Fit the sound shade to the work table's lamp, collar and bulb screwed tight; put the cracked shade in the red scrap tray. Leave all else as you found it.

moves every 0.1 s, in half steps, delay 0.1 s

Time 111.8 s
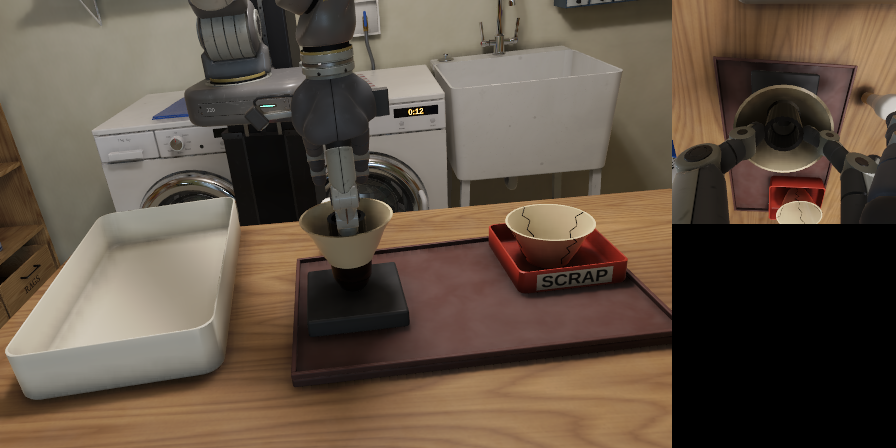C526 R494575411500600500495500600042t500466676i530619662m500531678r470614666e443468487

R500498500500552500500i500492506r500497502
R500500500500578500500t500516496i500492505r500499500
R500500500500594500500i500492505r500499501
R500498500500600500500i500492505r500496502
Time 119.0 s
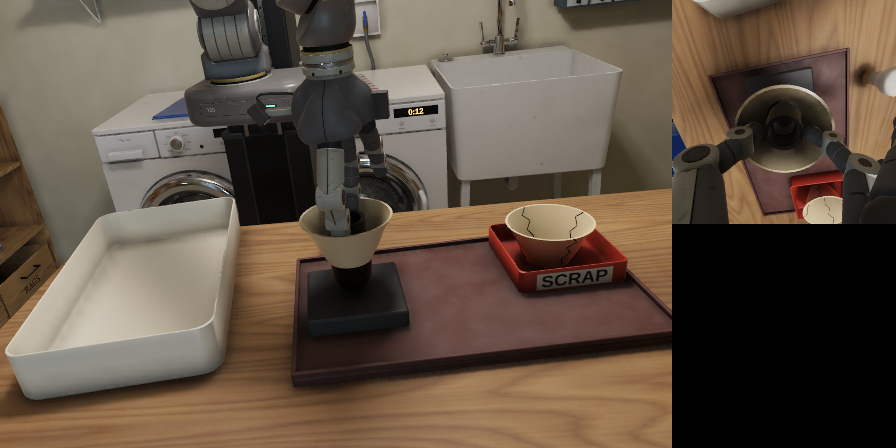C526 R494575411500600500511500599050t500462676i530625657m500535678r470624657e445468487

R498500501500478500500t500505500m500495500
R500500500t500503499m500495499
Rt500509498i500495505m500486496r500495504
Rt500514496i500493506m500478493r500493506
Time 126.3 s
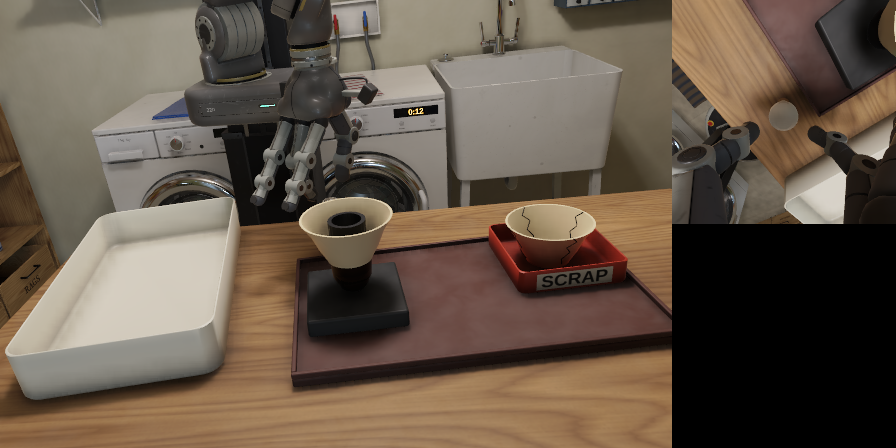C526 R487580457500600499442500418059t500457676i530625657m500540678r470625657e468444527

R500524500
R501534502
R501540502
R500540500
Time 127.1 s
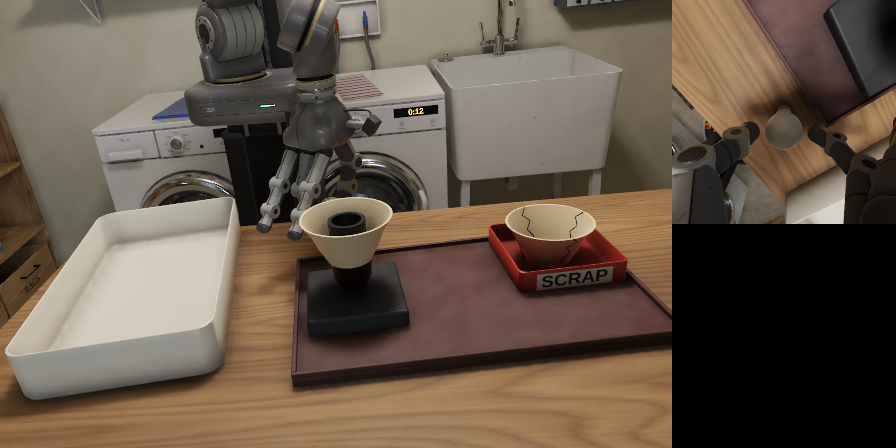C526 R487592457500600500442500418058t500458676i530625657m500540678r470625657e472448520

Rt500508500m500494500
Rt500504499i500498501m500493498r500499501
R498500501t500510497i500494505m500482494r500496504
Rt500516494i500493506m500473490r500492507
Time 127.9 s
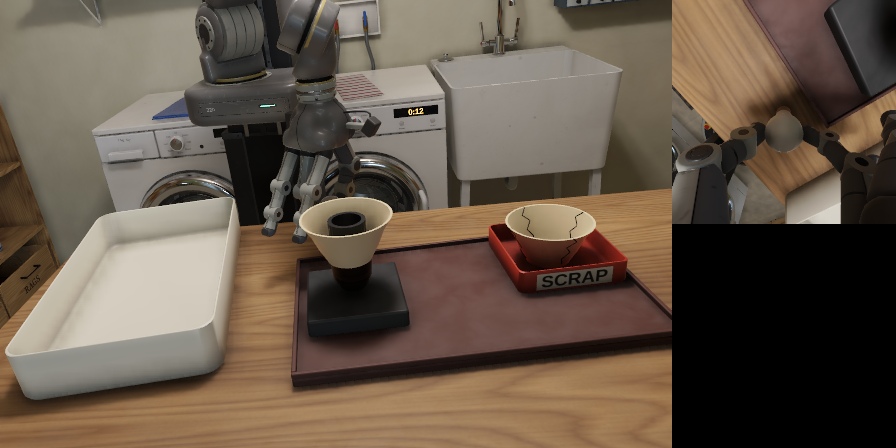C526 R487591457500600499442500419040t500467675i530615665m500531677r470614666e472448521

R500426500500498500500i500492505r500492505
R502408499501492502500i500492505
R499400493501484502500i500492505r500494503
R501410483501462502500i500492504r500494503
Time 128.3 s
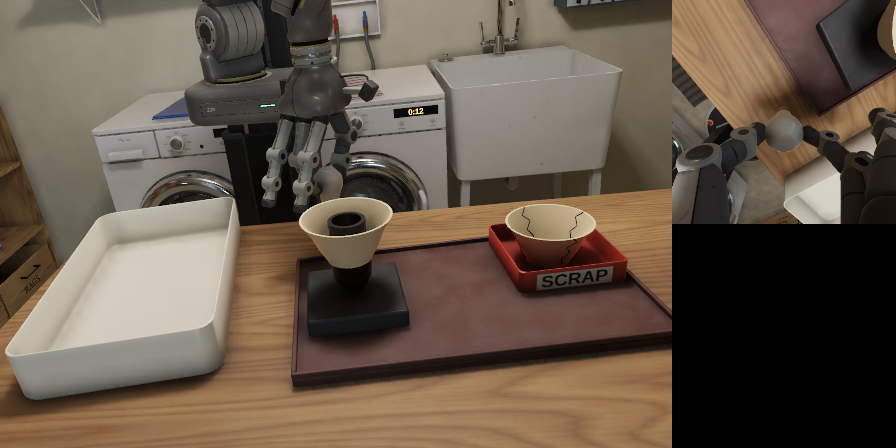C526 R487576457500600499444499417040t500467675i530605671m500531677r470606671e467442529

R503428476503440500500
R507450468503422500500i500496502r500495503
R506464464500412500500i500497501r500495502
R504472462500408500500
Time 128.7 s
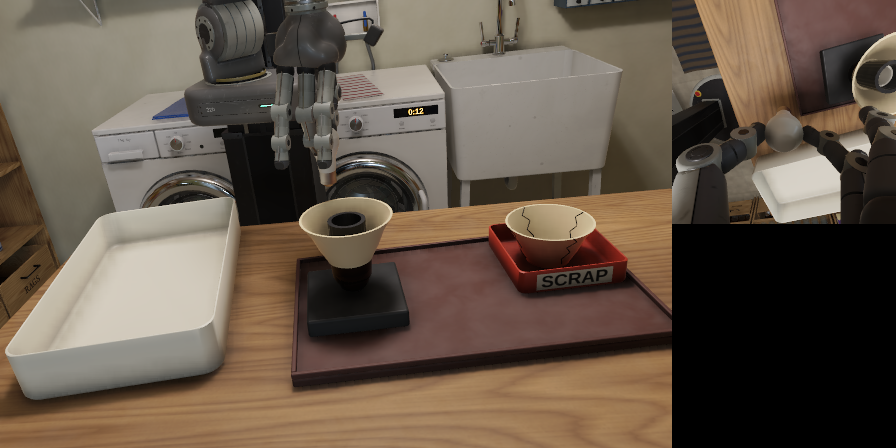C526 R488560452500600500483500401040t500467675i530597675m500531677r470600674e461440532

R504472462500406500500
R504474462500408500500r500499500
R506474464500408500500
R507474462500406500500
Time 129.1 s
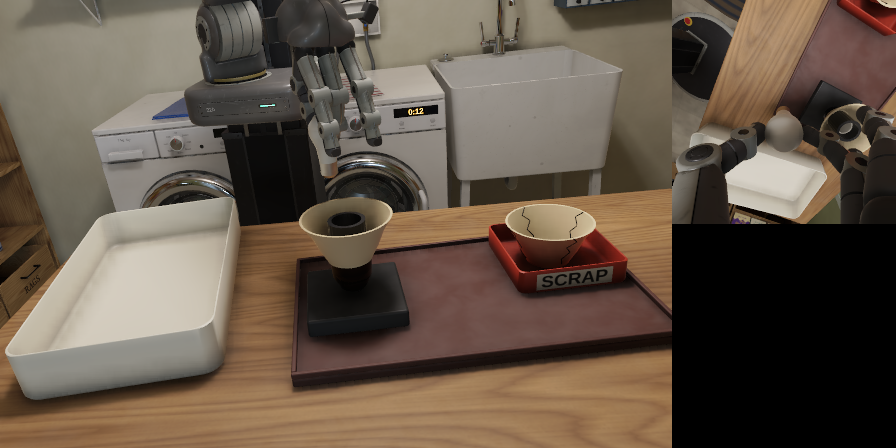C526 R489554444500600500551500414040t500467675i530594676m500531677r470595676e459441527

R506478461500406500500e503512476
R506482461498408501500
R506488461498408501500
R506494458500406500500
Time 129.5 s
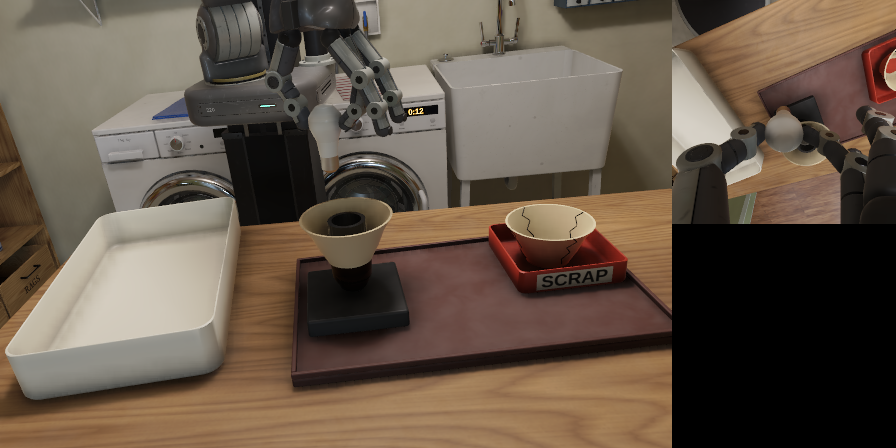C526 R490549435500600500595500468040t500467675i530595676m500531677r470595676e459443522

R506500455500404500500
R506506455500404500500
R506510455500404500500
R508512454500402500500
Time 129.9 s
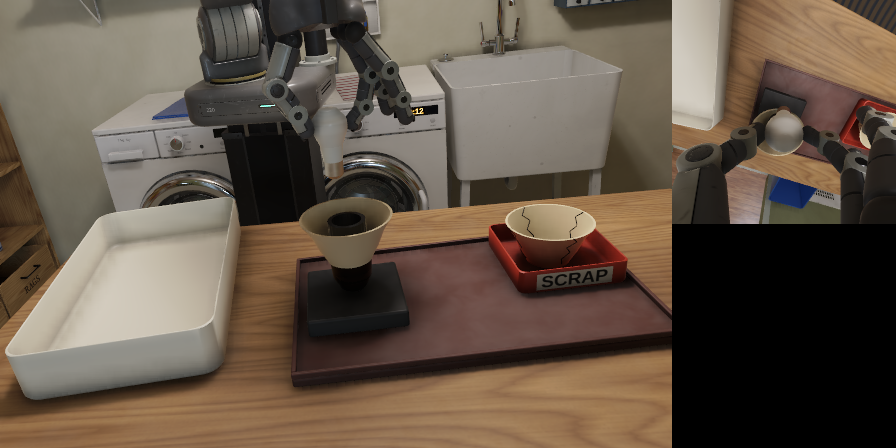C526 R492549426500600500592500539040t500467675i530595676m500531677r470595676e458448513

R508512454499402498500
R508510457499408498500
R505510459497416500500
R504508468498434501500
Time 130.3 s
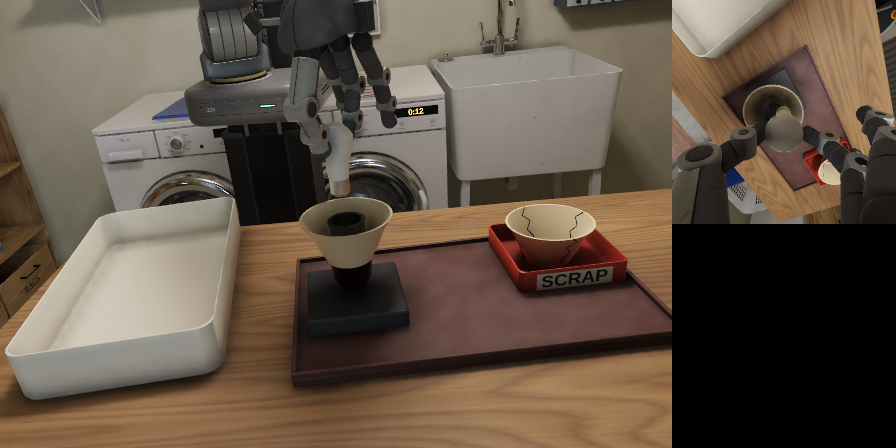C526 R494551416500600500542500591040t500467675i530595676m500531677r470595676e456455502

R503506482500458500500e488518476
R502502490499476498500e469512479
R499500496499490498500e473508486
hold
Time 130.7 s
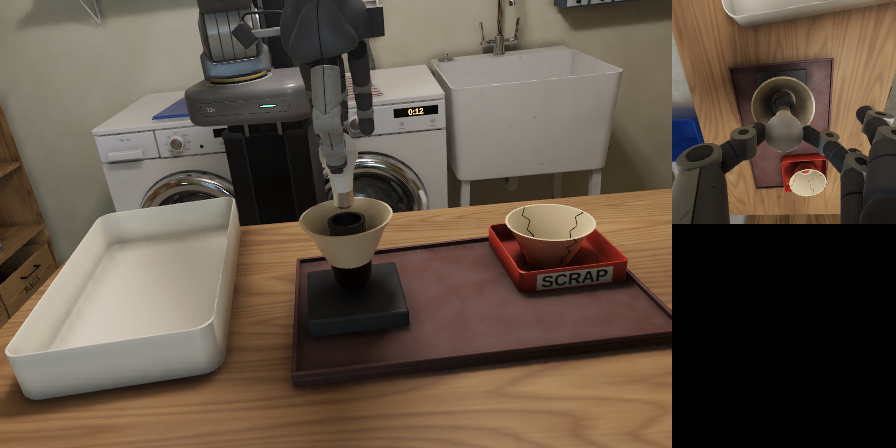C526 R495553411500600500507500600040t500467675i530595676m500531677r470595676e452459496

hold
hold
R497500500500500500500
R497502500
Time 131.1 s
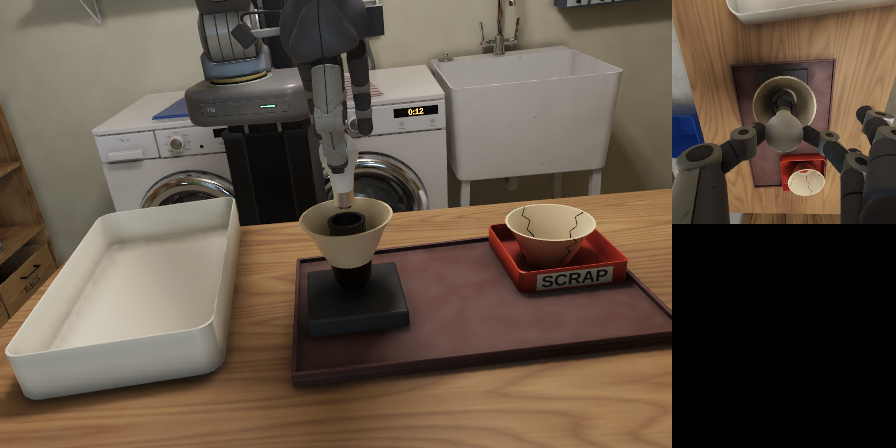C526 R495553411500600500506500600040t500467675i530595676m500531677r470595676e451459496

R500508500
R501518502
R501530502
R501540502
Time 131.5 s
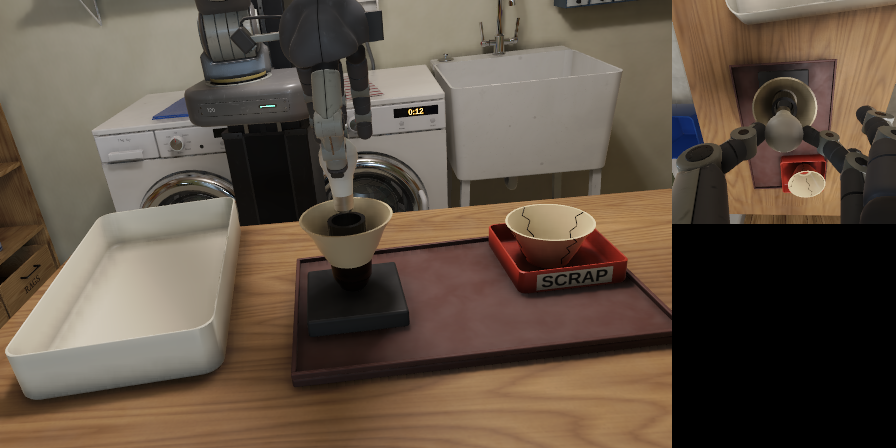C526 R494555411500600500506500600040t500467675i530595676m500531677r470595676e451460495

R500544500
R500540500
R498530501
R498518501
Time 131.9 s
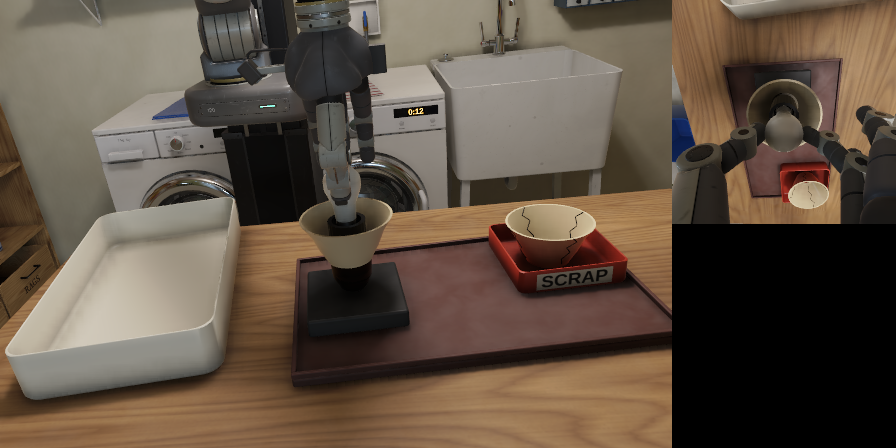C526 R494564411500600500506500600040t500467675i530595676m500531677r470595676e451462493

R500508500
hold
hold
R498502501500530500500
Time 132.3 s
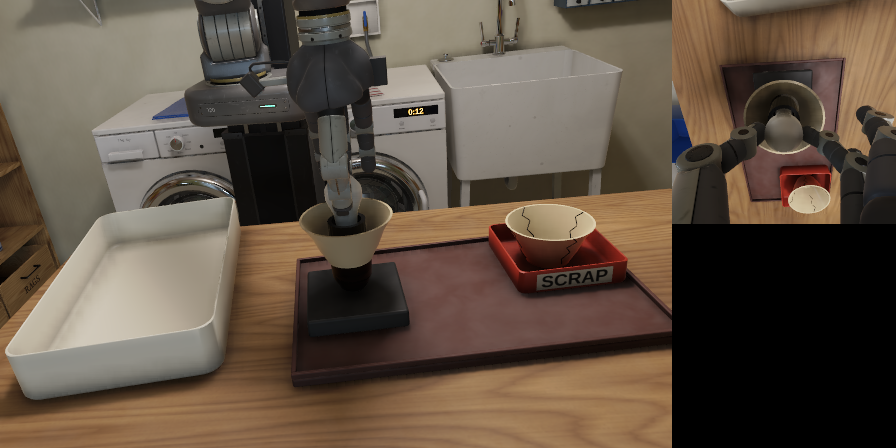C526 R495566411500600500506500600040t500467675i530595676m500530677r470595676e451463492

R498502501500562500500
R498502501500586500500
R498502501500600500500
R498502501500606500500
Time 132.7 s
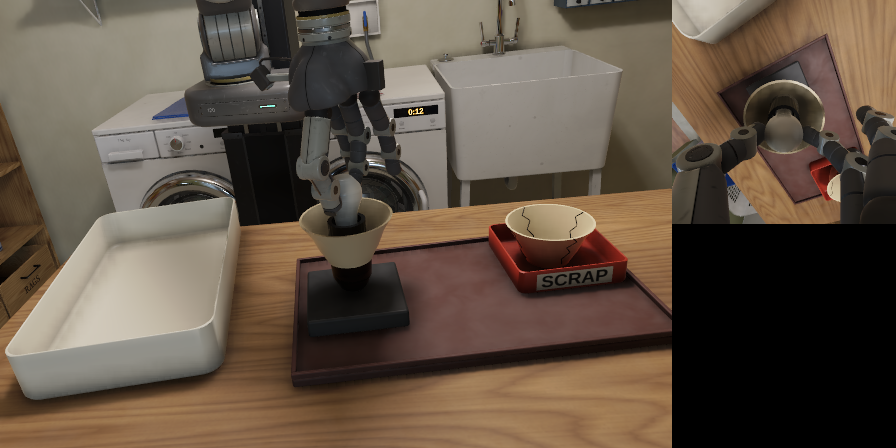C526 R495566411500600500553500585040t500467675i530595676m500530677r470595676e453462493

R500502500500608500500
R498502501500608500500
R498502501500606500500
R500502500500606500500
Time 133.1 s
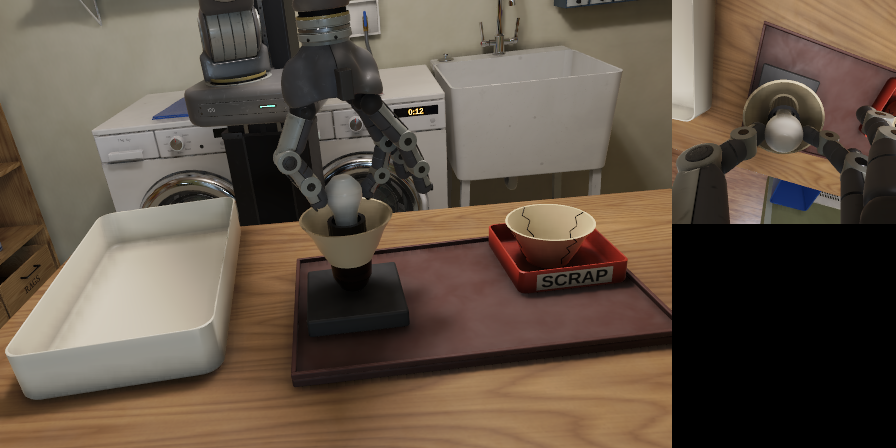C526 R494566410500600500598500520040t500467675i530595676m500530677r470595676e458462495

R500502500500606500500
R500502500500606500500e532500510
R500502500500606500500
R500502500500606500500
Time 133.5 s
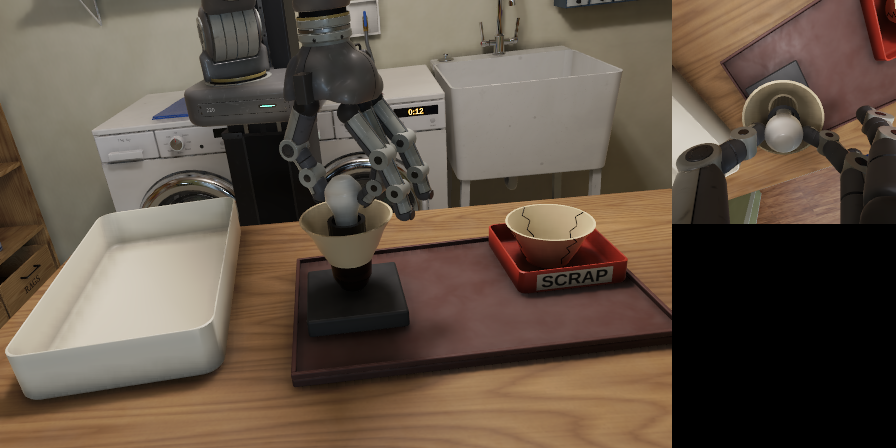C526 R494566410500600500583500444040t500467675i530595676m500530677r470595676e464462497

R500502500500606500500
R500502500500606500500
R500502500500608500500
R500502500500610500500
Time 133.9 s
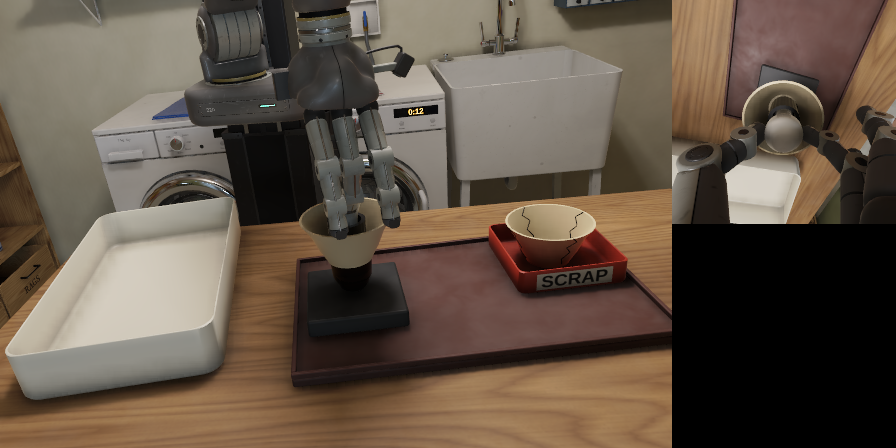C526 R494566410500600500516500401040t500467675i530595676m500530677r470595676e470462499

R500502500500610500500e536508511
R500502500500610500500
R500502500500610500500
R500502500500610500500
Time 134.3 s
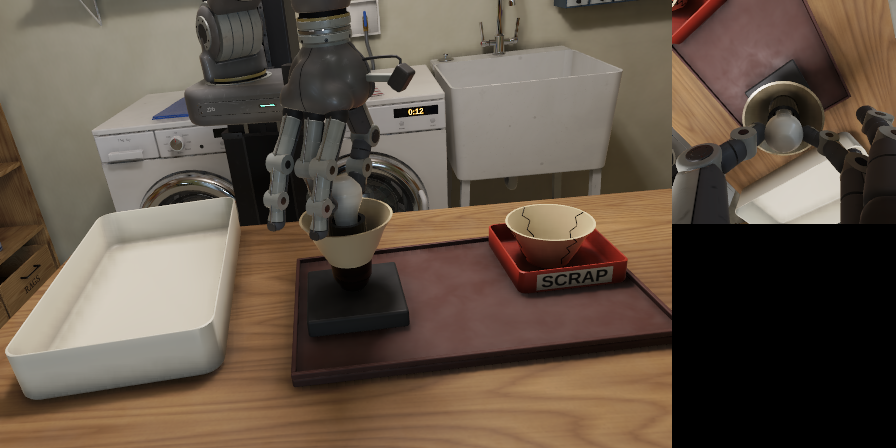C526 R494567410500600500436500423040t500467675i530595676m500530677r470595676e477464501

R500502500500610500500
R500502500500610500500
R498502501500610500500
R498502501500610500500
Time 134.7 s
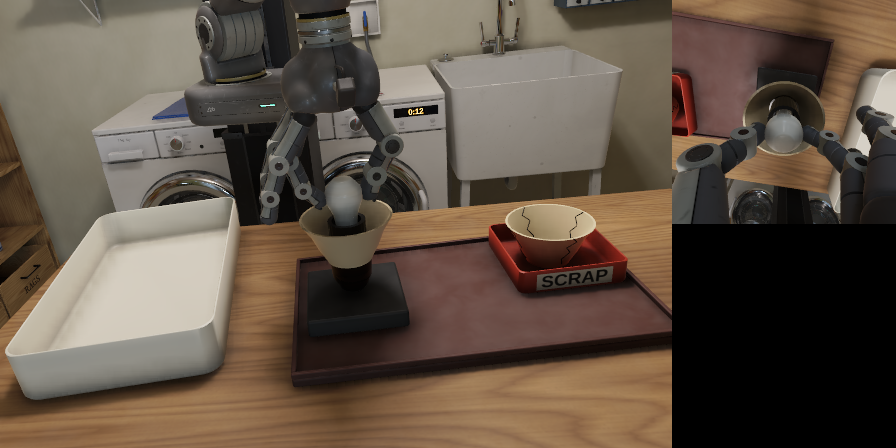C526 R494567411500600500400500496040t500467675i530595676m500530677r470595676e484466503

R500502500500610500500e542524512
R498502501498610501500
R498502501498612501500
R498502501500614500500
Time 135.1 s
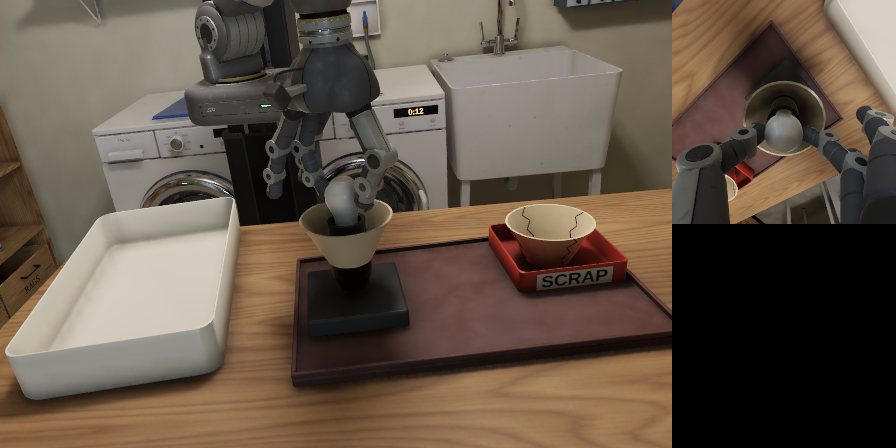C526 R494567411500600500431500572040t500467675i530595676m500530677r470595676e492471506

R498502501500612500500
R498502501500600500500
R498502501500578500500t500512497m500482495
R498500501500546500500t500503499m500496499
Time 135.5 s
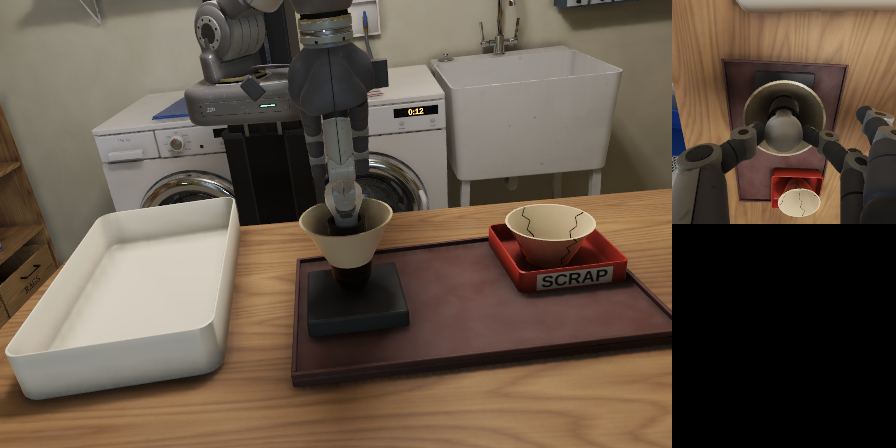C526 R495567411500600500503500600040t500467675i530595676m500530677r470595676e500478507

R498498501500520500500t500499500m500501500
Rt500498500m500502500
Rt500497500m500503500
R498500501500500500500t500496500i500504498m500505500r500504498
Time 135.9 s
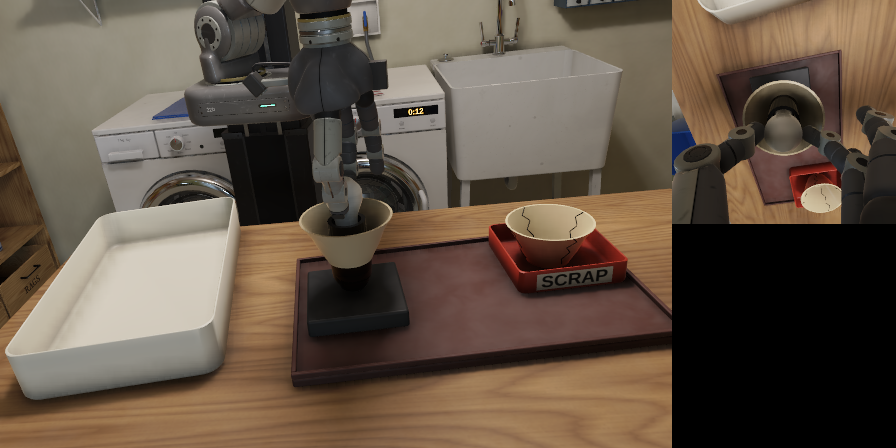C526 R495567411500600500518500598045t500464676i530595676m500532678r470595676e502480508

Rt500496500i500515492r500515492
Ri500520489r500517491
R500500500500490500500i500519488r500520487
R499500498500464500500i500514490r500516489
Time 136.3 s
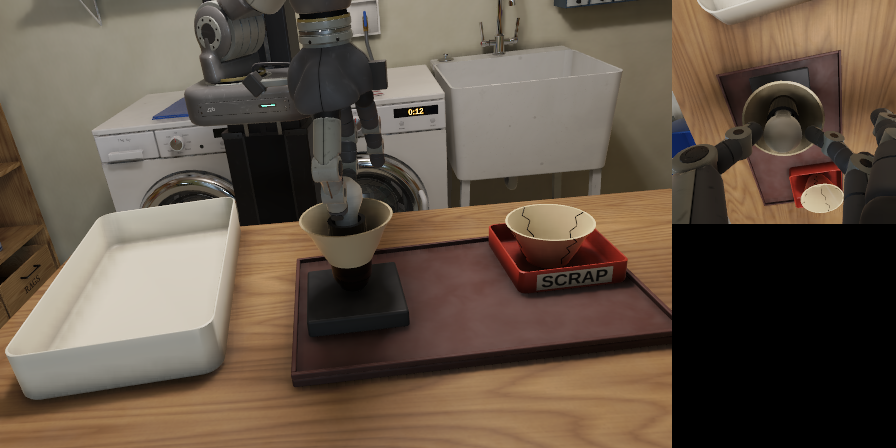C526 R494567411500600500518500598053t500461676i530611667m500537678r470610668e502480508

R499500498500434500500i500510492r500511491
R500498500500406500500
R500498500500390500500i500504497r500502498
R500498500500384500500r500505496
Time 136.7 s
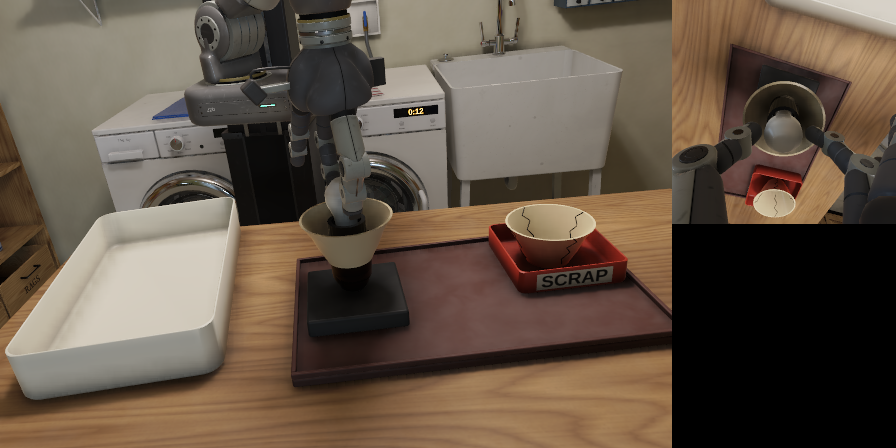C526 R494567411500600500462500592053t500460676i530623658m500537678r470620661e497475507

R500500500500384500500r500505496
R500500500500388500500
R500498500500390500500
R500498500500390500500r500501499e469484492
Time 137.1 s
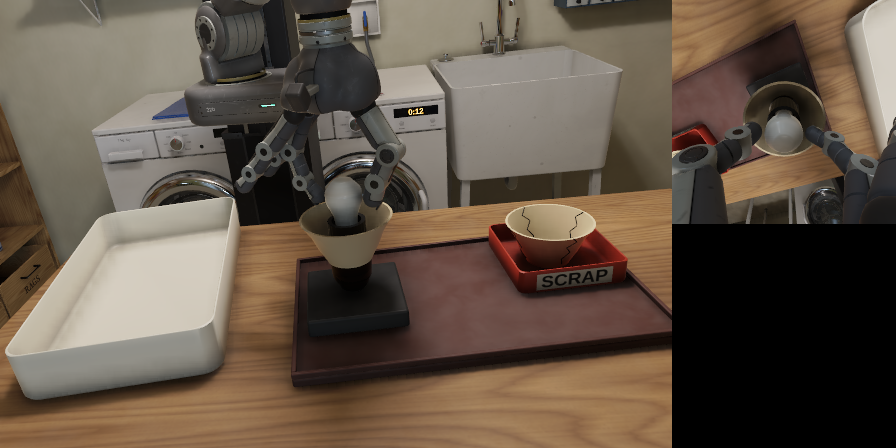C526 R494567411500600500405500530053t500460676i530625657m500537678r470624658e489469505

R500498500500390500500
R498500501500390500500
R497500500500390500500
R498500501501392502500
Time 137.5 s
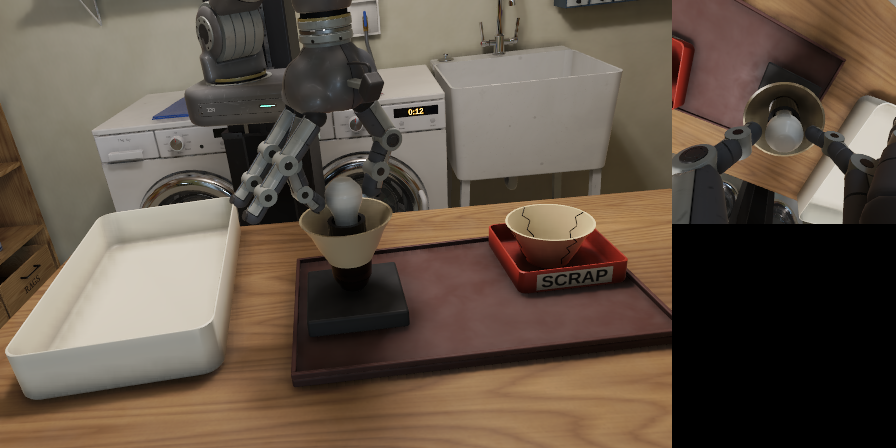C526 R494567411500600499415500448053t500460676i530625657m500537678r470623658e481465503

R500500500500392500500
R500500500502390499500
R498500501503390500500
R500498500500392500500
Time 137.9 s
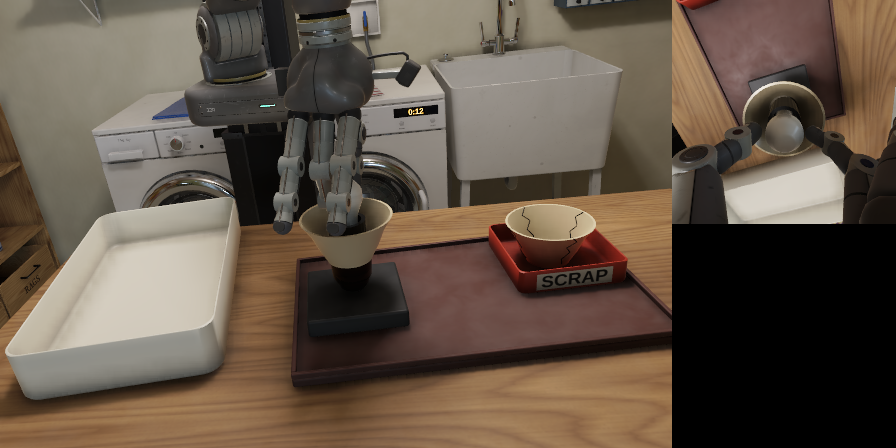C526 R494567411500600500482500402053t500460676i530625657m500537678r470623658e474463501

R500498500500394500500
R500498500500394500500e478498493
R500500500500394500500
R500502500500396500500
